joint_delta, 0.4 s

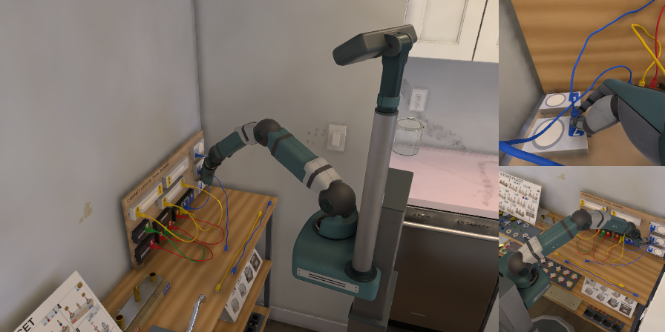R joints 25 62 66 14 -159, 758 -349 996, 76 -58 -29, -9 36 -93, 1, tips 17 34 124, 16 56 126, 7 45 62. Torso joints 752. Camera -151 1131 1940, 36 -81 -47, -91 -41 0

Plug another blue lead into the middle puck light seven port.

R496518458528506499t502530487i506469484m500500501
